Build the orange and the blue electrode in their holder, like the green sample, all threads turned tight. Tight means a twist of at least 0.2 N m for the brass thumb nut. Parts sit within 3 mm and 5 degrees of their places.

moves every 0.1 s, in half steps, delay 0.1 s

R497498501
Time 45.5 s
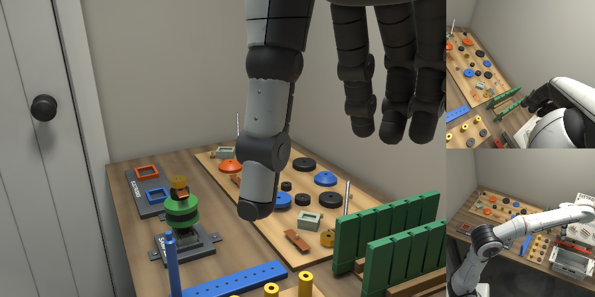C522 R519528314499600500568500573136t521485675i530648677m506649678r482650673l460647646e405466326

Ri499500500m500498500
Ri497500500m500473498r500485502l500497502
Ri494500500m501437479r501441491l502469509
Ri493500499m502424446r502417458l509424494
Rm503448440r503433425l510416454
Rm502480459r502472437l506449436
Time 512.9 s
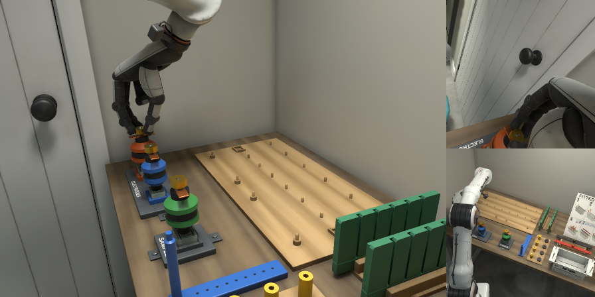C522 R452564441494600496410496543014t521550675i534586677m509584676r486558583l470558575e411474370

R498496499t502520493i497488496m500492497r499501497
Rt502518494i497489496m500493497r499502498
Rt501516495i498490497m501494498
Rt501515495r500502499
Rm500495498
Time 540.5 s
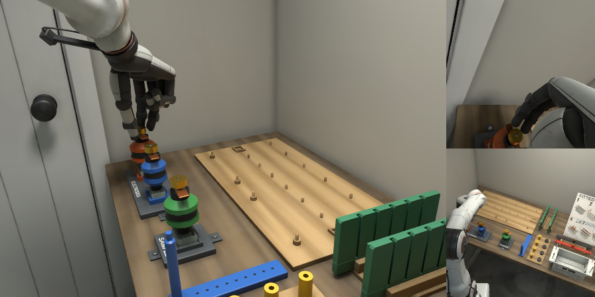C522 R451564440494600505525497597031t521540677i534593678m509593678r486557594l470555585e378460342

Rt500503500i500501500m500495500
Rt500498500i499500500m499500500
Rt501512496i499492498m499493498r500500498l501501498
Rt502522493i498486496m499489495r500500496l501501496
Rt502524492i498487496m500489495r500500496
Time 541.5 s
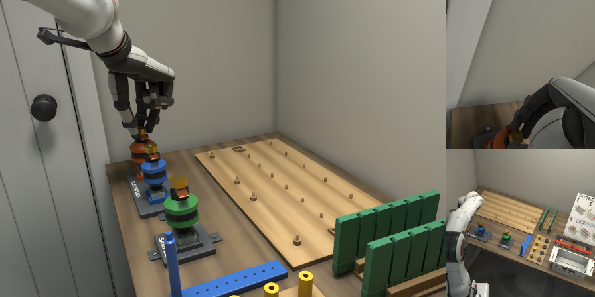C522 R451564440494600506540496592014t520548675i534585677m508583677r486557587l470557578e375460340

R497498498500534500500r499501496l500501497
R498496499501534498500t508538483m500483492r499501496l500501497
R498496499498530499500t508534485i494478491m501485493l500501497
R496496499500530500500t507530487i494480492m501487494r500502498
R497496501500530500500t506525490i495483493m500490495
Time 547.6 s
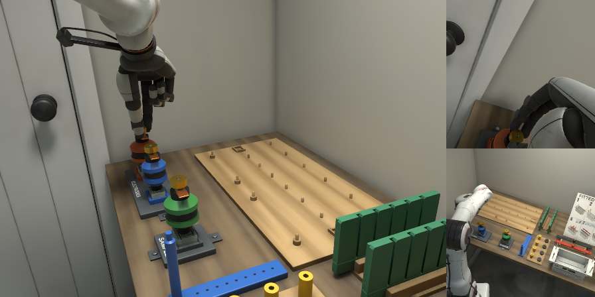C522 R451564440493600503492496600014t521549675i534585678m508584677r486559582l470558574e387461348

Rt506546478i495474489m499477489l500501499
Rr500502498
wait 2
Rt502524492i499487496m498488495r499500500
Rt499500500i500499500m500499500r500499500
Rt500499500i500501500m500501500
R499498497t500499500i499502500m501502500
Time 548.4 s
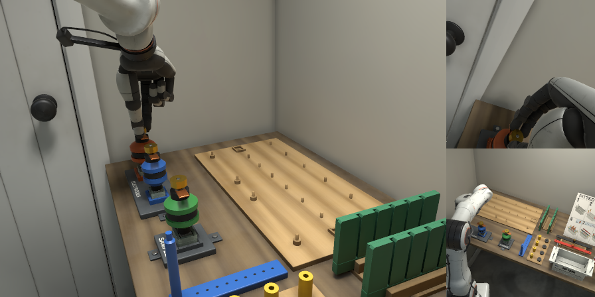C522 R451564440493600503492496600016t521548676i533585678m510585677r486561580l469559573e387461348

Rt500499499i499502499m500502499
Rt500498499i499502499m500502499
Rt500494500i500506500m499506500r500500504l501498503
Rt500495501r500498505l501497505
Ri501503501m499503501r500496506l501496505
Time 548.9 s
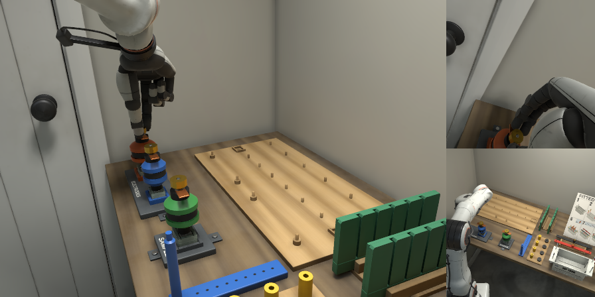C522 R451564440493600503492496600025t521543675i532590678m510590677r486560581l469559574e387461348

Ri501500500r500498507l501499506
Ri501499500r500499506l501500505
Rr500501505l500501504
Rr500500503l500500503
R501498498500502500500r500500503
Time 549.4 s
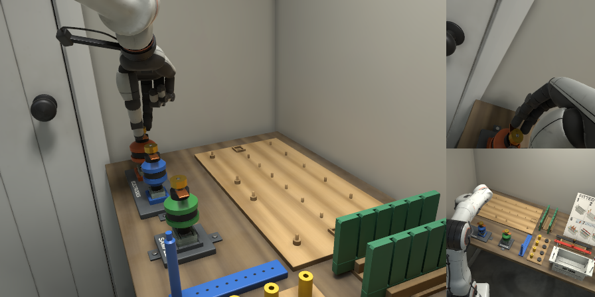C522 R451564440493600503492496600031t521540676i534593678m509593678r486557591l470556582e387461348

R499498497500508500500
R499498497500510500500
hold
hold
Rt500502500i500497500m500497500
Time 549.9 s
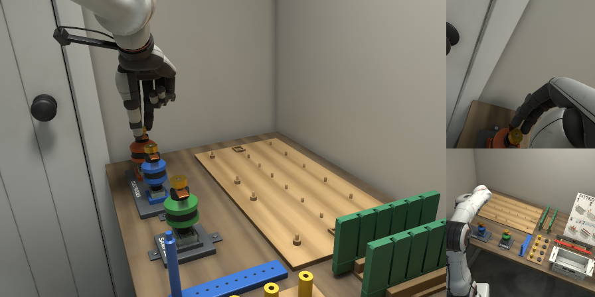C522 R451563440493600503497497600031t521540676i534593678m509593678r486557594l470556584e386461347

Rt500504500i500495500m500495500
Rt500504500i500495500m500495500
Rt500504500i500496500m500496500
Rt500504500i500499500
Rt500503499i500497499m500498499
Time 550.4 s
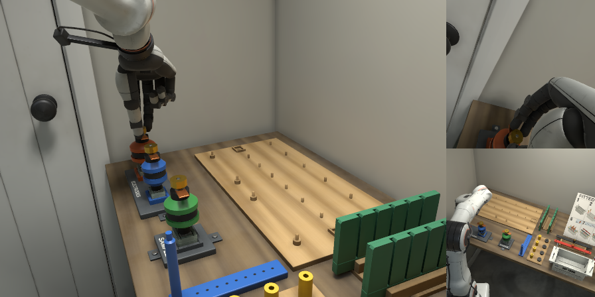C522 R451564440493600503497497600021t521545676i534587678m509587678r486557594l470556584e386461347

Rt501513496i499492497m499493497r500500497l501500498
Rt502523492i498487496m499488495r500500496l501501496
Rt503527490i497486495m499487494r500500496
Rt503528490i497486495r500500496l501501496
Ri497485495m499487494r500500496l501501497
Rt503526491m500488495r500500496l500501497
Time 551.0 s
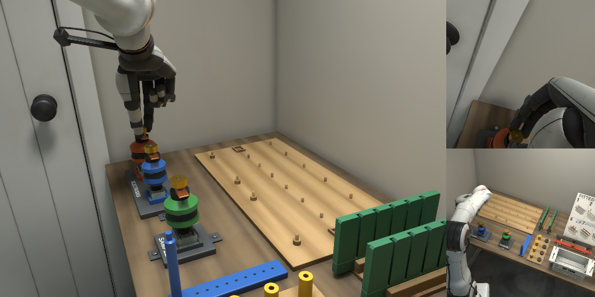C522 R451564440493600503497497600015t521549675i534585678m508584677r486557589l470557580e386461347

Rt503524491i498486495m500489495r499501496l500501497
Rt503527490i497484495m500488495r499501496l500501497
Rt505542481i496476491m499480491r500501496l500501497
Rt506545479i495475490m499479490r500501497l500501497
Rt506547478i495473489m499478489r500502498
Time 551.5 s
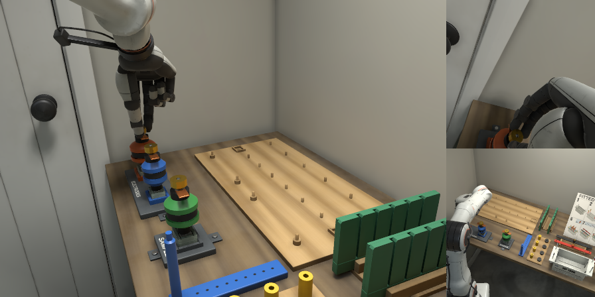C522 R451564440493600503497497600014t521549675i534585678m509584677r486558583l469558575e386461347

Rt506546478r499502498
R499498497t505544479i494474489m498480490
Rt505541481i493476490m498482491r499502499
Rt504537484i494477491m499484493
R499498497500502500500t504535486i496477492m501486494
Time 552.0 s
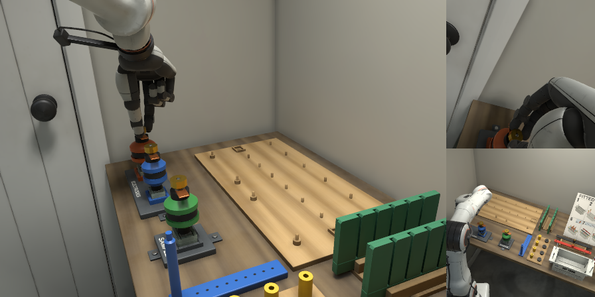C522 R451564440493600503497497600012t521550675i534586678m507581676r485560580l469559573e386461347

R499500497500512500500t504534486i496478492m500487494
R498500499500520500500t503532487m500487494
R497500498500524500500t503530488i496480492m500488494
R498500496500526500500t503528490m500488495
R498500496501526498500i496481493m500488495
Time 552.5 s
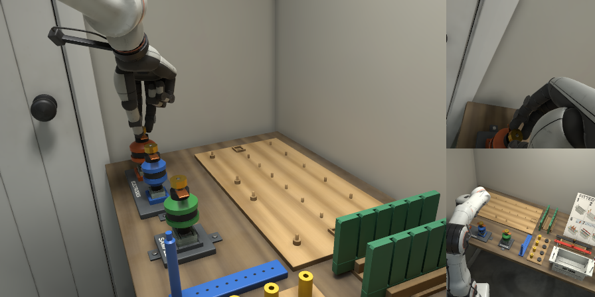C522 R451564440493600504510497599013t521550675i535586678m508582677r485561580l469559573e382461345

R498500496501526498500t505529489
R498500499500526500500
R498500499500526500500
R498500499500524500500t508531488i495481493m500486493
R498498499500524500500
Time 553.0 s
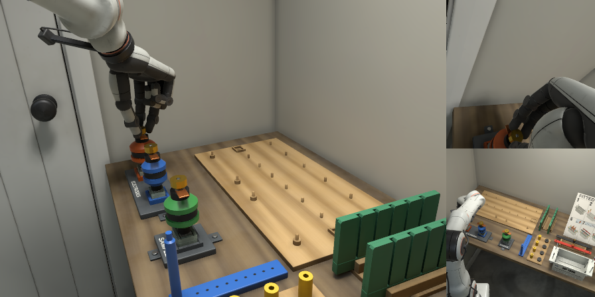C522 R451564440494600506534496594013t519550675i535584678m508583677r485561580l469559573e376460341

R498500496498526499500
R498500496498526499500
R497500498500526500500
R498500499500526500500t508532487i495480492
R498500499500526500500
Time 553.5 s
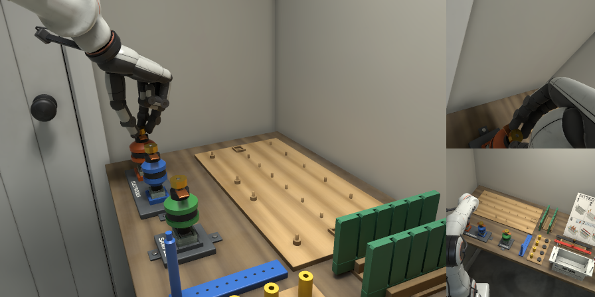C522 R451564440496600507553497585013t519549676i535585678m509583677r485561580l469559573e372460337

R498498499500526500500
R497498498500520500500t509533487i495479492m499485494
R498498499500512500500
R501498498500510500500
R498500499500510500500t510532487m499484493
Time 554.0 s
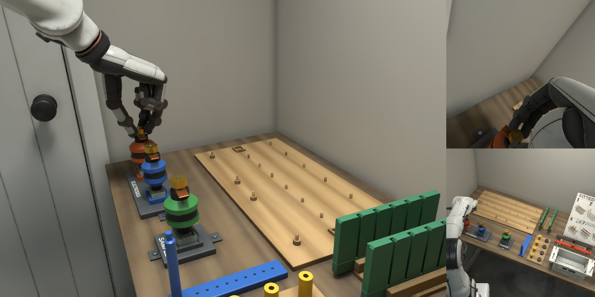C522 R450564440497600508570496571013t519550675i536584678m509583677r485561580l469559573e371460335

R498500499500510500500
R499498497500508500500t511531488i494480492m499485493
R499498497500508500500
R498500499500510500500t511530488
R501498498500498500500m499487494
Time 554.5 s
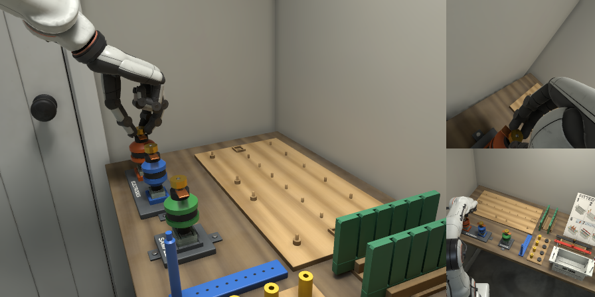C522 R450564439498600508575496566013t520549676i535585678m509583677r485561580l469559573e371460334

R501498498
hold
hold
hold
R498500499500510500500t511534486i495478491m500486494
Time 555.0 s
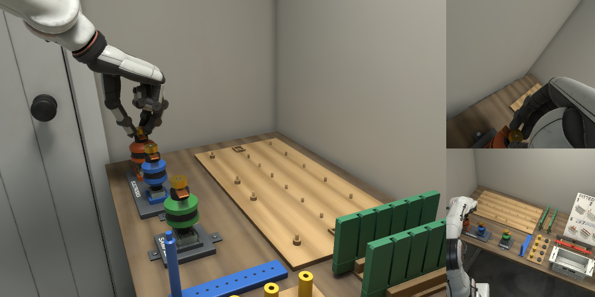C522 R450564440498600508574496567013t520549676i534585678m508582677r485561580l469559573e371460334

R498500499501516503500
R498500499501518503500
R500500500500518500500
R498500499500518500500
R498498499500518500500
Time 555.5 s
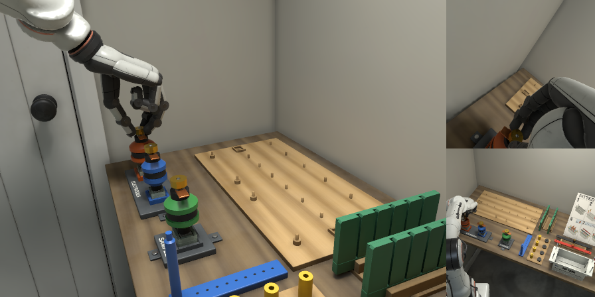C522 R450564440499600508583496556013t520549676i534585678m508582677r485561580l469559573e371460334

R500498500500514500500
hold
hold
R499500497500502500500
hold
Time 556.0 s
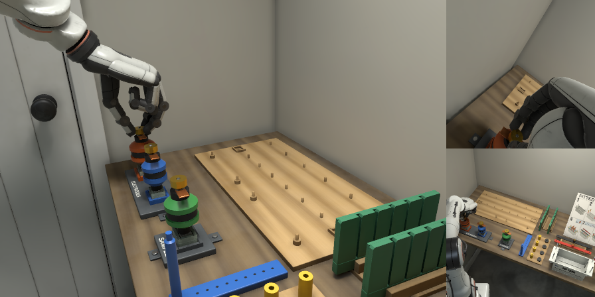C522 R450564440499600508586496550013t521549676i534585678m508582677r485561580l469559573e371460334

hold
R499498497500494500500t508525491i497482494m500490496
R501498498500486500500t503509498i499494498m500497499
R501498498500484500500t500499500i500501500m500501500
R501498498500482500500t499499500i499501500
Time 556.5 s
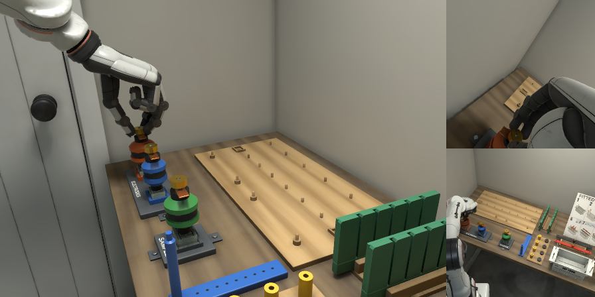C522 R450564440499600508583496556015t522548676i535586678m508582677r485561580l469559573e371460334

R501496498500478500500t499499500i499501500m500502500
R503496499500472500500t500498500i499502500m500503500
R504498498500470500500t500495499i500505499m500507500r500499502l500499502
R504498498500470500500t500492500i500507499m501510500r500500505l500500504
R502500497500470500500t500494501i500504500r500499506l500499505
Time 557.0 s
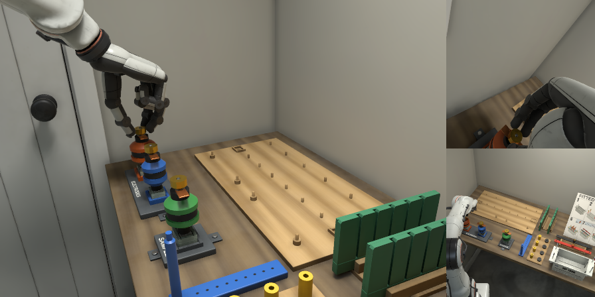C522 R450563440497600507567497574025t521543676i534591678m508589677r485560581l469559574e371460335

R501502498502468501500t500498501i500501500m501503501r500499504l500499505
R501502498502466501500r501496506l502496505
R503500499500466500500l502498504
R503498499500476500500r500498505l501498504
hold
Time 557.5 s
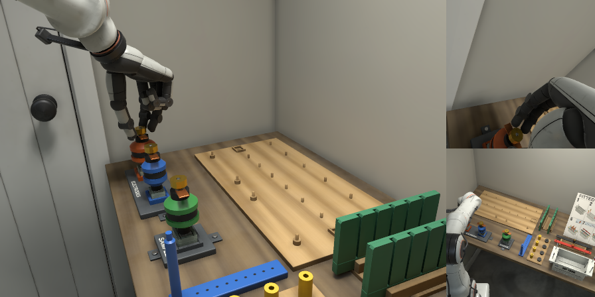C522 R451564440495600506542497591033t521539677i534594678m509594678r486556590l470555582e374460339

R499500497502498501500r500501502l500500502
Rr500501502
hold
hold
R500498500500494500500
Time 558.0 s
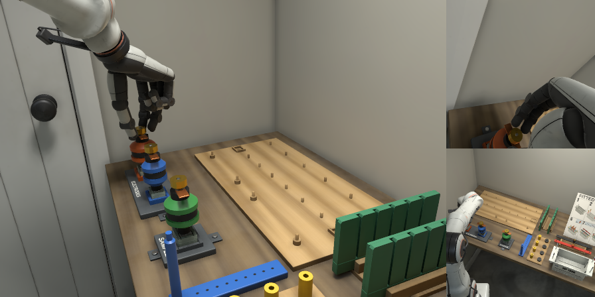C522 R451564440495600506540496592033t521540677i534594678m509594678r486557594l469555584e375460340

R500498500500486500500
R500500500500488500500
R500500500500494500500
hold
hold
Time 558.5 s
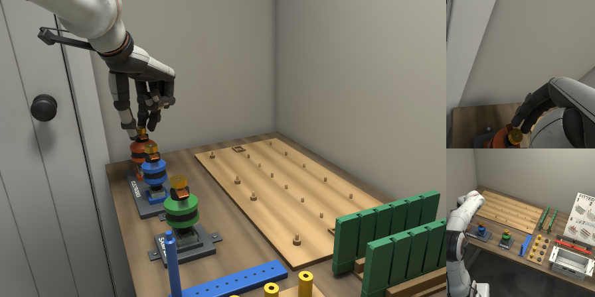C522 R451564440494600506533496594033t521540677i534594678m509594678r486557594l469555584e377460341

Rt500504500i500497500m500496500
Rt500505500i500496500m500495500
Rt500505500i500495500m500494500
Rt500505500i500495500m500495500
Rt500501500i500499500m500499500
Rt501511496i499495498m499495497r500500498l501501498
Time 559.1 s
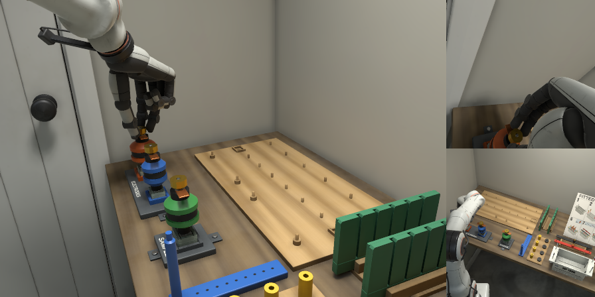C522 R451564440494600506533496594021t521546677i534589678m509587678r486557594l469555584e377460341

R499498497t502517494i498493497m499493496r500500496l501501496
Rt501508498i499496499m500496499r500500496
Rt501512496i499493498m500495498r500500496l501501496
Rt502522493i498488496m500490496r500500496l501501497
Rt502524491i498487496m500489495r500500496l501501497
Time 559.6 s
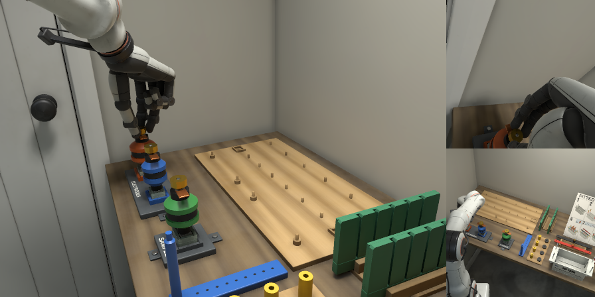C522 R451564440494600506533496594016t521549676i533588678m509585677r486557589l470556580e377460341

Rt502524492i498486496r500501496l500501497
Rr500501496l500501497
Rt503527490i497484495m499487495r499501496l500501497
Rt504532486i497482493m499485493r499501497l500501497
Rt504533486i496481493m499485493r499501497
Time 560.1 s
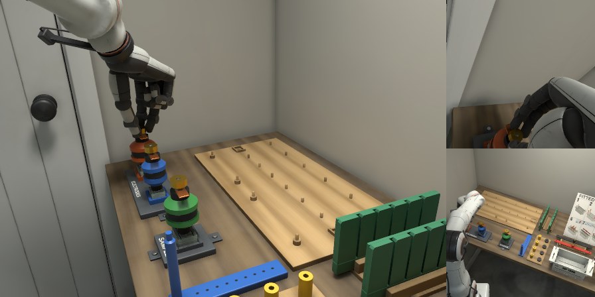C522 R451564440494600506533496594014t521550675i534587678m509584677r486558583l470558575e377460341

Rt504534486i496480493m499485493r500502498
Rl500500499
hold
Rt504534486i496479493m500486494r499502499
R500498500500502500500
R498498499500512500500
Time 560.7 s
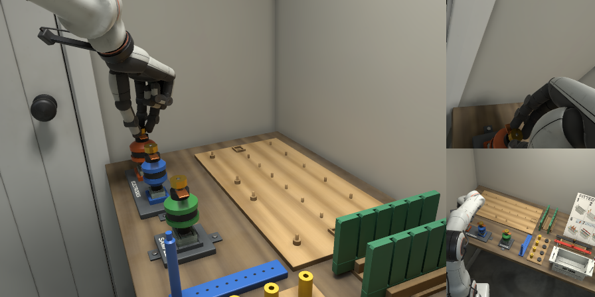C522 R451564440494600506533496594013t521551675i534588678m508582676r486560580l469559572e377460341

R497500498500522500500
R498500496500526500500t504536484i497477491m500485493
R499500497500526500500t506540482i496476490m500483492
R498498499500526500500m499483492
R498498499500524500500t508543479i494476490m499481490
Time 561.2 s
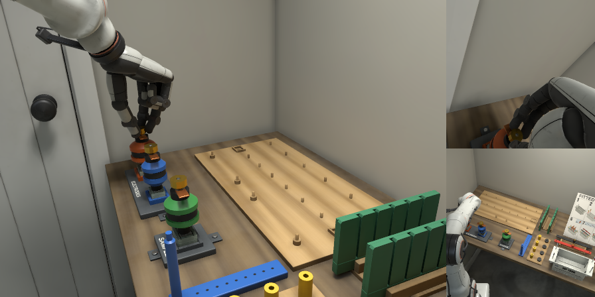C522 R451564440495600507550497587012t519551675i535586678m509583677r485561579l469559572e374460338

R498498499500524500500t509542480m499481490
R498498499500526500500t511541481i496477491m499481491
R498498499500528500500
R498498499500526500500t513540482i496478491m499481491
R498498499500526500500t514538484
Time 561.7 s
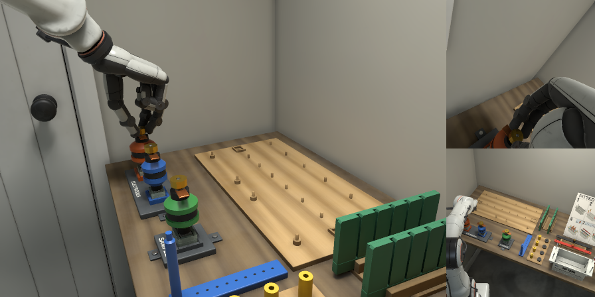C522 R450564440497600508569497573012t515551675i535585677m508584677r485561579l469559572e371460335

R498498499500526500500t514536485i494480492m499482492
R498498499500518500500t513534486m499487494
R498498499500512500500t513532487m500491496
R500498500500510500500t513531487m500492496
R500498500500498500500t514530488i496478492
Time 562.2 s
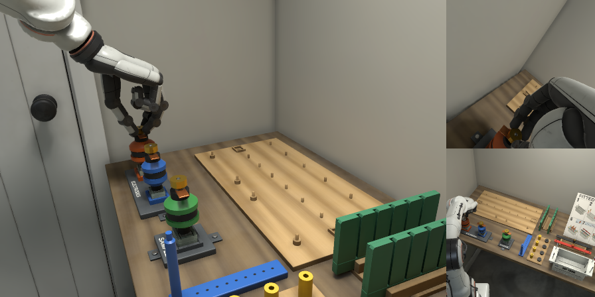C522 R450564440499600508581496559010t516552675i534588678m508579676r485561579l469559572e371460334

hold
hold
R499500497t514530488i495477491
hold
Rt512524491i495481493m500494497
R501498498500496500500t504509497i498493498m500498499
